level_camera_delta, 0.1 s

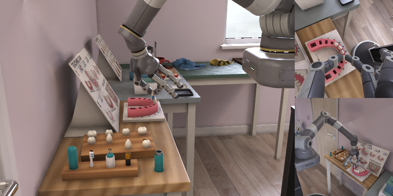R 17 323 1205, 26 88 39, 89 -6 -46, 6, tips 0 -17 176, 30 110 168, 0 13 179, -30 110 168. Base. Camera 435, 0 28 96, 100 2 0

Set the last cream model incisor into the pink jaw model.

R500514500500500500494t500503499i500500500m500495498r500500500 B500500500
